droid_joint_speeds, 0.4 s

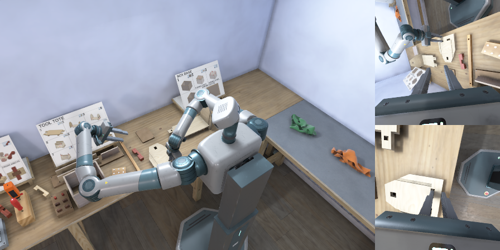R joints 85 -1 -114 112 66 -75 31, 430 95 896, 18 -1 -98, -98 1 -18, 25. L joints 69 68 -58 91 129 -85 21, 566 349 1174, -3 -76 -64, 3 64 -76, 44. Torso joints 813. Base. Camera -495 649 2342, 57 -41 -71, -57 -82 3

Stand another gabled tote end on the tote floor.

[-0.04, 0.06, 0.05, -0.16, 0.23, 0.11, -0.29, 0.81, 0.00, 0.00, 0.00, 0.00, 0.00, 0.00, 0.00, 0.66, 0.000, 0.000, 0.000, 0.000]
